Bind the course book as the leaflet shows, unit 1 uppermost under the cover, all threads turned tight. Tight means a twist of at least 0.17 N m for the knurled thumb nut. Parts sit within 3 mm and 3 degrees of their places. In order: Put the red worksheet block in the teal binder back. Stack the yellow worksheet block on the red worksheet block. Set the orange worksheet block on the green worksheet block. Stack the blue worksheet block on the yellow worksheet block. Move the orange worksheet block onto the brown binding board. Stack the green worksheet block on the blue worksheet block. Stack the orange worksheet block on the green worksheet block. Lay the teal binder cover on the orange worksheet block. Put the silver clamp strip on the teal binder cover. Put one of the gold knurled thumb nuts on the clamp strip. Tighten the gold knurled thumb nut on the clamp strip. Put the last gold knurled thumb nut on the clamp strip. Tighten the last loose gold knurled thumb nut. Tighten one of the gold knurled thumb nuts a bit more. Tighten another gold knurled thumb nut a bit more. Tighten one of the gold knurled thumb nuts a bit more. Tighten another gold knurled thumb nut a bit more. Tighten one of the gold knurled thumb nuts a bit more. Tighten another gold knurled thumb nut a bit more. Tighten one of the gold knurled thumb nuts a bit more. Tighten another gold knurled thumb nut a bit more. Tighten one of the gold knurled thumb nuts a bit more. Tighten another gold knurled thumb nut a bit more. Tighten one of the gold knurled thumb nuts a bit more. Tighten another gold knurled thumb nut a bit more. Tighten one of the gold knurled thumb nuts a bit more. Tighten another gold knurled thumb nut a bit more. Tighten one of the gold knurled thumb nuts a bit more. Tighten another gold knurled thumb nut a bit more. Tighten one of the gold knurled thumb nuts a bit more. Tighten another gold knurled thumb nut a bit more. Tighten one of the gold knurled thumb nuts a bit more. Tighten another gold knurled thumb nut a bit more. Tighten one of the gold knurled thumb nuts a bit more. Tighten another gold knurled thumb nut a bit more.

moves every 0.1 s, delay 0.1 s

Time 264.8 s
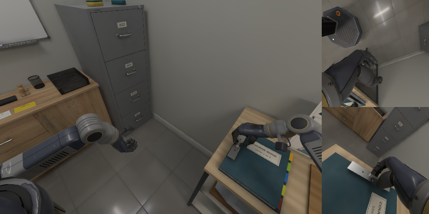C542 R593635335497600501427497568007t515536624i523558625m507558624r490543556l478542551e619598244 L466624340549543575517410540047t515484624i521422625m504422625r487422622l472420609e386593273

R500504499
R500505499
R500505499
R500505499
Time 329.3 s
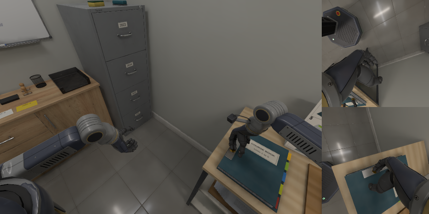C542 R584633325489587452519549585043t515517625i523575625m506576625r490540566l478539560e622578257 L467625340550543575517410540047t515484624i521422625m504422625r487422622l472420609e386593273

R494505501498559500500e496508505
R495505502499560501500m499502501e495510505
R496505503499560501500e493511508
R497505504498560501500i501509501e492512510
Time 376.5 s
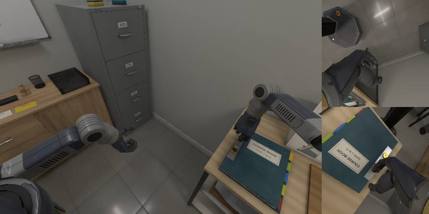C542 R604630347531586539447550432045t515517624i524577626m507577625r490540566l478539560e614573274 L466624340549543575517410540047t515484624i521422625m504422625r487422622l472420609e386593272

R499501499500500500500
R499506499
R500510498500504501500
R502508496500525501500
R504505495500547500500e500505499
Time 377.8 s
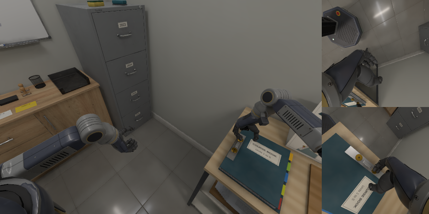C542 R604632340535587465438549561042t515517624i523574625m506575625r490540566l478539560e617578269 L467624340550543575517410540047t515484624i521422625m504422625r487422622l472420609e386593273

R494504495499559500500e504503491
R493505496499560500500i502509501m500503501
R493505498498560500500
R493505499498559500500i502509501m500503501e499505500
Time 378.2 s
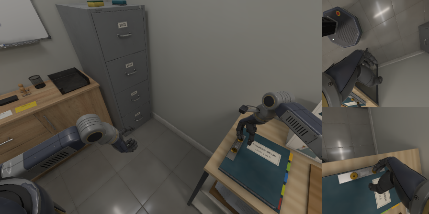C542 R600632339489587452518549585043t515517624i523575625m506576625r490540566l478539560e619580265 L467625340550543575517410540047t515484624i521422625m504422625r487422622l472420609e386593273

R493505501498559500500m500503501e498504501
R494505502498560501500e496506504
R495505504499560501500i502509501e494509506
R496506504499559501500e492510509
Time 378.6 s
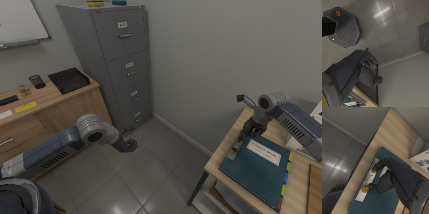C542 R596632341456587478577549540044t515517624i523575625m506577625r490540566l478539560e618582266 L467624340549543575517410540047t515484624i521422625m504422625r487422622l472420609e386593273

R498506505498559501500e491509510
R499506506498559502500i502510500e489509513
R500506505499560502500e489511511
R501505505500556501500m500502501e489510511
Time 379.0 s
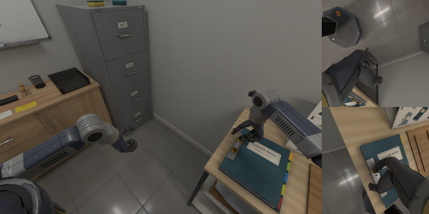C542 R596632345453587515583549474044t515517624i524575625m506577625r490540566l478539560e615584269 L467624340550543575517410540047t515484624i521422625m504422625r487422622l472420609e386593273

R501500503500535501500
R500495500500509502500
R499495497500478501500
R497496494500453501500m500498499e508492492
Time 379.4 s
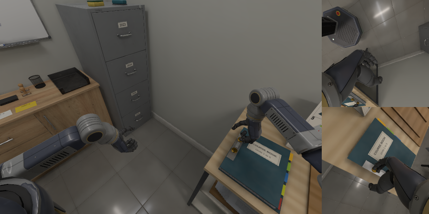C542 R597631347466587536559550437047t515517624i525581625m506579626r490540566l478539560e612586271 L467625340549543575517410540047t515484624i521422625m504422625r487422622l472420609e386593272

R497498492500443501500i500499500e510490490
R498499492501441500500i499494500e509492490
R500499492501441500500i498492500e507494492
R501499492500441500500e506493493
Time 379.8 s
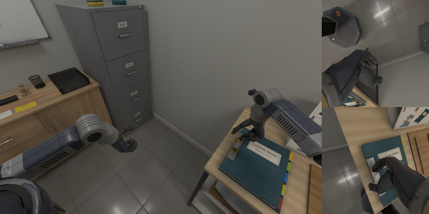C542 R595631343450586502586550497047t515517624i525583626m506577625r490540566l478539560e616582267 L466624340549543575517410540047t515484624i521422625m504422625r487422622l472420609e386593273

R503500493500442500500e505493495
R504500493500441500500e503495497
R505499494501441500500e502496498
R506499496501441500500e501495500
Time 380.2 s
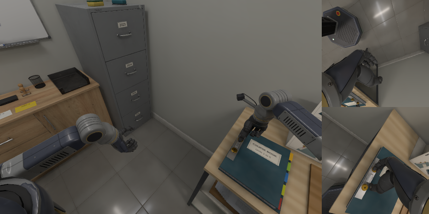C542 R597631339471586458549551571045t515517624i523577626m506577625r490540566l478539560e618579264 L467624340549543575517410540047t515484624i521422625m504422625r487422622l472420609e386593272

R507499497500441500500
R507499499500441500500
R506499500501441500500e497497507
R506500501501442500500e496496509
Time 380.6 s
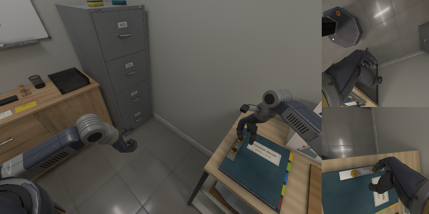C542 R601630338508586450485551585045t515517624i523577626m506577625r490540566l478539560e618578266 L466624340549543575517410540047t515484624i521422625m504422625r487422622l472420609e386593272

R506500503500442500500e494496511
R504499504500441500500e494496510
R503499505501441500500e494496512
R502499506501441500500e494496511
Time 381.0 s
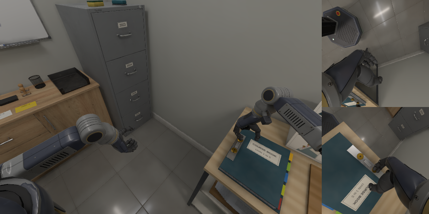C542 R605630341546587480420550534045t515517624i523577626m506577625r490540566l478539560e616576270 L466624340549543575517410540047t515484624i521422625m504422625r487422622l472420609e386593272

R500500506500441500500e494496509
R499500505500441500500e495496508
R498499505500441500500e496495507
R496499505500445500500e496496507
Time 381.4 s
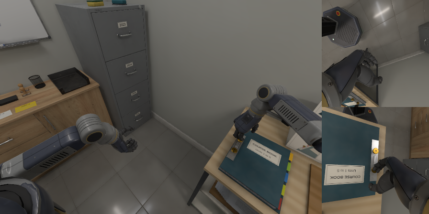C542 R605631345544587524424550459045t515517624i523577626m506577625r490540566l478539560e614574273 L466624340549543575517410540047t515484624i521422625m504422625r487422622l472420609e386593272

R497499503500466500500e497498505
R499500500500488500500
R500500499
hold
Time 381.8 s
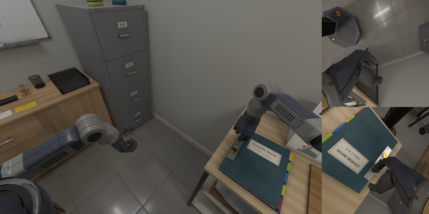C542 R604630347531587539447550432045t515517624i523577626m506577625r490540566l478539560e614573274 L467624340549543575517410540047t515484624i521422625m504422625r487422622l472420609e386593272

R500500499
R500505499
R500510499500505500500
R502508497500525500500
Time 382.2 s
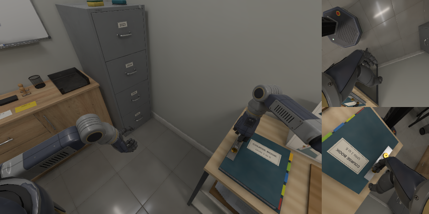C542 R604632347532587538445550433043t515517624i523575625m506576625r490540566l478539560e613574274 L467624340549543575517410540047t515484624i521422625m504422625r487422622l472420609e386593273

R504504496500547500500e500505498
R504504495500557500500e502504495
R504504494500559500500i501504501e504504492
R502504492500560499500i501505501
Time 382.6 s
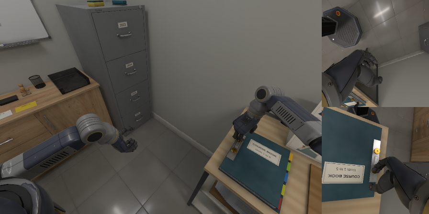C542 R606633344549587505413549490042t515517624i523573625m507575624r490540566l478539560e614576273 L467624340550543575517410540047t515484624i521422625m504422625r487422622l472420609e386593273

R501503492500560499500i501506500m499502501
R499503492500560499500i501507500e506506489
R498503492500560499500i501508501m499503502e506504489
R497503493500559499500e505505490
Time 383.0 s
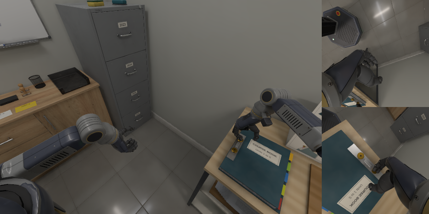C542 R604633340535587465439550561042t515517624i523574625m506575625r490540566l478539560e617578268 L467624340549543575517410540047t515484624i521422625m504422625r487422622l472420609e386593273

R495504494499559500500i502508501m500503502e504505491
R494505496499560500500m500503501e503505493
R494505497499560500500e502506494
R493504498499560500500i502508501e500506498
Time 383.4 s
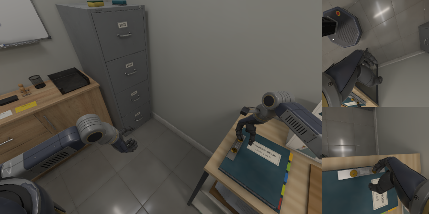C542 R601633339500587451499549587042t515517624i523574625m506575625r490540566l478539560e618579266 L467625340550543575517410540047t515484624i521422625m504422625r487422622l472420609e386593273

R493504500498559500500i502509501e499504499
R494505501498559500500m500503501e497506503
R494505503498560501500m500503501e495508505
R495505504499560501500i501509501e494508507
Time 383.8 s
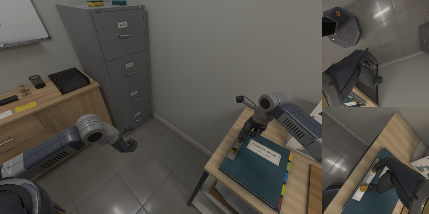C542 R597632341458587474573550548043t515517624i524575625m506576625r490540566l478539560e618582265 L467624340549543575517410540047t515484624i521422625m504422625r487422622l472420609e386593273

R496505505499559501500i501510501e493507508
R498505505499559501500m500503501
R499505505499559501500
R501505505499560501500e489510512
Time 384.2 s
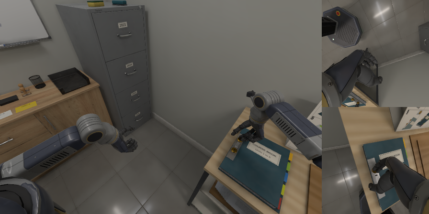C542 R596632345452587511585550484044t515517624i524575625m506577625r490540566l478539560e616584268 L467624340550543575517410540047t515484624i521422625m504422625r487422622l472420609e386593273

R502505505499556502500i502510500e490507511
R502500502499535502500
R500495500499508501500
R498494497500478501500
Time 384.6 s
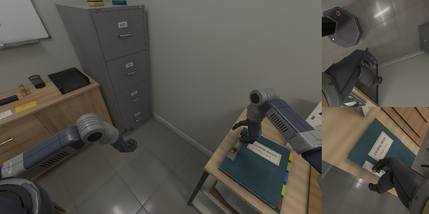C542 R597632347467587537559549436046t515517624i525579625m506579626r490540566l478539560e612586271 L467624340549543575517410540047t515484624i521422625m504422625r487422622l472420609e386593273

R497496494501454501500i500504500m500498499
R498498492501443501500i499494500e510491490
R498499492500441500500i498492500m500498499e509489491
R500499492500441500500i499493500e507491493
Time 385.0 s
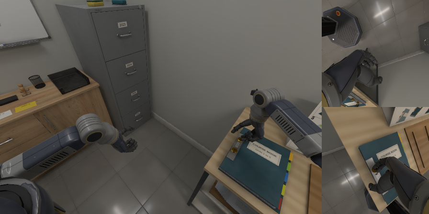C542 R595630344450586507585550487047t515517624i525582626m506577625r490540566l478539560e615584268 L466624340549543575517410540047t515484624i521422625m504422625r487422622l472420609e386593273

R501500492500441500500e506494493
R503499493501441500500e505494495
R503499493501441500500i500499500e504495496
R505499494500442500500e502496498
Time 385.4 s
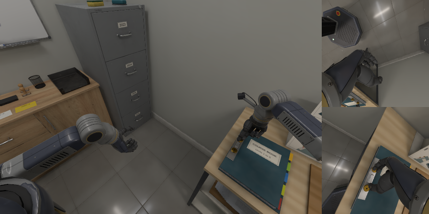C542 R597630339467586462557550565045t515517624i524577626m506577625r490540566l478539560e618580265 L466624340549543575517410540047t515484624i521422625m504422625r487422622l472420609e386593272

R506500495500442500500e500496502
R507500498501441500500e499496503
R507500499501441500500e498497505
R506499500500441500500e496497508
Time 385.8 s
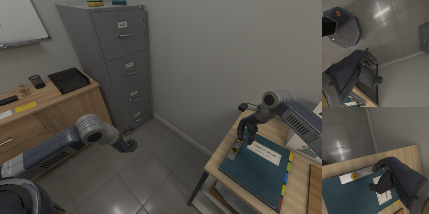C542 R601631338503586450495550586044t515517624i524576626m506577625r490540566l478539560e618579265 L467625340549543575517410540047t515484624i521422625m504422625r487422622l472420609e386593272

R506499501500441500500e495497510
R505499503501441500500e495496510
R505500504501441500500e495495510
R504499505500441500500
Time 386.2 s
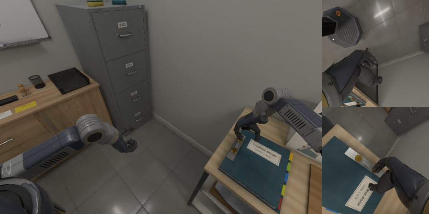C542 R605631340544587475425550542044t515517624i524576626m506577625r490540566l478539560e616576269 L466624340549543575517410540047t515484624i521422625m504422625r487422622l472420609e386593272

R502499506500441500500
R500499506500441500500e494496509
R499499506500441500500e495494508
R497499505500441500500e496494507
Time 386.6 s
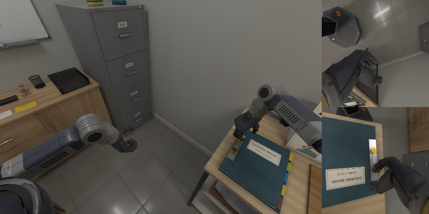C542 R606630344548587513417550477044t515517624i524576626m506577625r490540566l478539560e614575272 L467624340549543575517410540047t515484624i521422625m504422625r487422622l472420609e386593272

R496500505500446500500e497495505
R497500502500466500500
R499500500
hold
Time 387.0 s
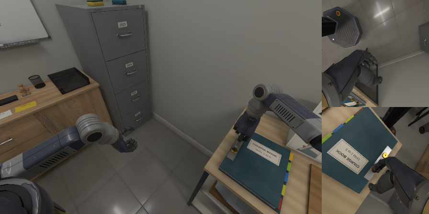C542 R604630347531587539447550432044t515517624i524576626m506577625r490540566l478539560e614573274 L466624340549543575517410540047t515484624i521422625m504422625r487422622l472420609e386593272

hold
R500505499500500501500
R500510499500504501500
R501508497500524500500
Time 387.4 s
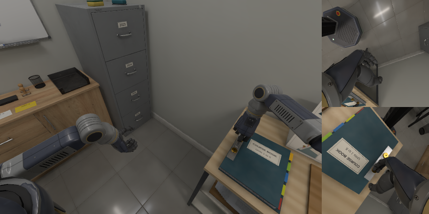C542 R604632347531587539446549432044t515517624i524576625m506577625r490540566l478539560e614574274 L467624340549543575517410540047t515484624i521422625m504422625r487422622l472420609e386593272

R503504496501546499500e500507498
R504504494500557500500i500504500e502505496
R503503493500560500500m500501501e503505495
R502503492500560500500i500506501e505506491
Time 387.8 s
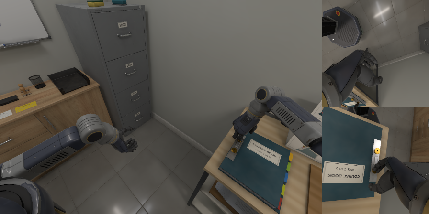C542 R606633344549587505414549490041t515517624i523573625m506575624r490540566l478539560e614577273 L467624340550543575517410540047t515484624i521422625m504422625r487422622l472420609e386593273

R501503492500560500500i500506501m500502502e505507491
R499503492500560499500i501507501e505507490
R498503492499560499500i501508501m500503502e505505490
R496504493499560500500e505504490
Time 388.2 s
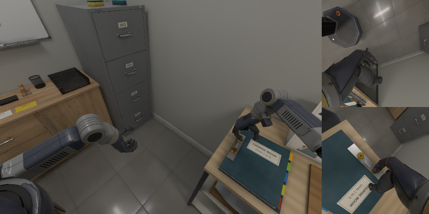C542 R605633340539587469432549554042t515517624i523574625m506575625r490540566l478539560e616578270 L467624340550543575517410540047t515484624i521422625m504422625r487422622l472420609e386593273

R495504494499560500500i501508501e504506491
R494504495499559500500e503506493
R493504496499559500500i501508501m500503501e502505495
R493504498498560500500i502509501e500505498
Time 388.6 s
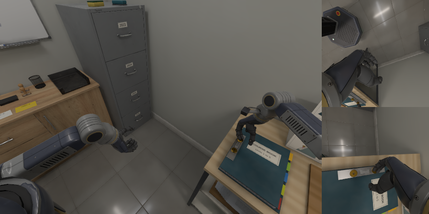C542 R600633338494587451508549587043t515517624i523575625m506576625r490540566l478539560e618580265 L467625340549543575517410540047t515484624i521422625m504422625r487422622l472420609e386593273

R493505500498560500500e498506501
R493505502498559500500i502509500e497506502
R494505503498559501500m500502501e495506506
R495505504498560501500e493508508
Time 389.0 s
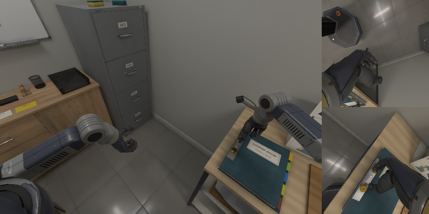C542 R597633341458587473572550548043t515517624i524575625m506577625r490540566l478539560e618582265 L467624340549543575517410540047t515484624i521422625m504422625r487422622l472420609e386593273

R496505504499560501500e493508508
R498505505499559501500i501509501e492508509
R500505505499559501500e490510511
R502505505499560501500i501510501e489511510
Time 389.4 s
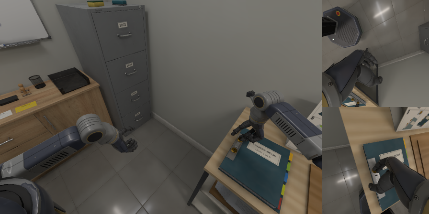C542 R596632345451587510585550484043t515517624i524575625m506577625r490540566l478539560e616584268 L467624340549543575517410540047t515484624i521422625m504422625r487422622l472420609e386593273

R502504504499556502500e489510511
R501499502499535502500
R500494500499509501500
R499490497500479500500
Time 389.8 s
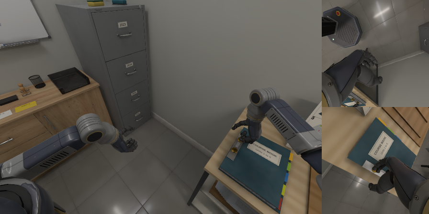C542 R597631347465587536560550437047t515517624i524581626m506578626r490540566l478539560e612586271 L467624340549543575517410540047t515484624i521422625m504422625r487422622l472420609e386593272

R498490493501455500500m500499499e509490492
R498494492501444501500i499494499m500498499e510490490
R498497492500442501500i499492499e509490491
R499499493500442500500i499493500e507492492
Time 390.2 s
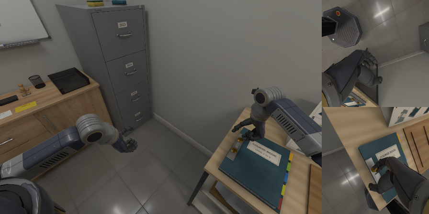C542 R595629343449586502586551496046t515517624i524580625m506577625r490540566l478539560e616582268 L466624340549543575517410540047t515484624i521422625m504422625r487422622l472420609e386593273

R501500493501442500500e506494493
R503499493501442500500e505495494
R504499493501442500500e504495496
R505499494501443500500e502496499
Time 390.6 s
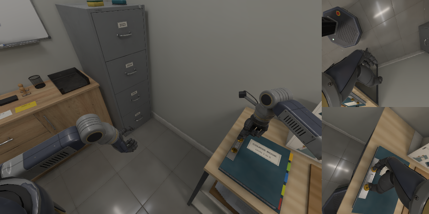C542 R597629339465586463558551564044t515517624i524577626m506577625r490540566l478539560e618580265 L466624340549543575517410540047t515484624i521422625m504422625r487422622l472420609e386593272

R506500495500443499500e501496499
R506500497500442499500e499495503
R506499498501446500500e499495504
R504499499501466501500e499499502
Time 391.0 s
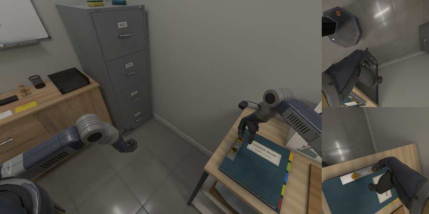C542 R600629338500586450499550586044t515517624i524577626m506577625r490540566l478539560e618578265 L467624340549543575517410540047t515484624i521422625m504422625r487422622l472420609e386593272

hold
hold
hold
R499501499503494502500t500508500i500494500m500495500
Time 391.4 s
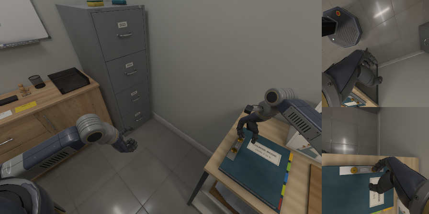C542 R602629338510587451482550585044t515517624i524577626m506577625r490540566l478539560e618578266 L466624340549543575517410540047t515484624i521422625m504422625r487422622l472420609e386593272

R499502500506486505500t500510500
R499503501509476508500t500504500i500493500m500495500
R498503503512469511500t500503500i500494500m500495500
R499504503513466512500i500497499m500498499e499515493
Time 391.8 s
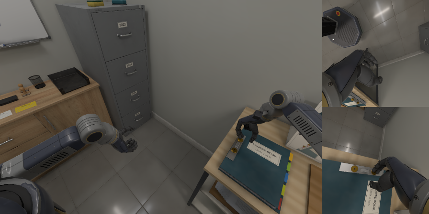C542 R601630339513593467449535579030t515524624i524569626m506570625r490540566l478539560e619583262 L466624340549543575517410540047t515484624i521422625m504422625r487422622l472420609e386593272

R499505503514464512500t501511497i499494498m500495498r500500498l501500498e497513497
R499505503514464512500t501502500i500498500m500498500r500500501l501500500e495511501
R499505502513466512500t501507498i500496499m500496499r500500499l500500499
R500504502511473510500t500496501i501502501m500500501r500500501l500500501
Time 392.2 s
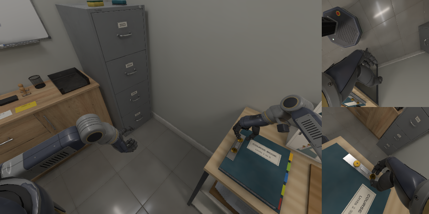C542 R601633342506600492411509545020t515530623i523564625m506566624r490540566l479539559e617588262 L466624340549543575517410540047t515484624i521422625m504422625r487422622l472420609e386593273

R500503502508482507500
R500501501504491503500
Ri500501500
R500499499500499500500
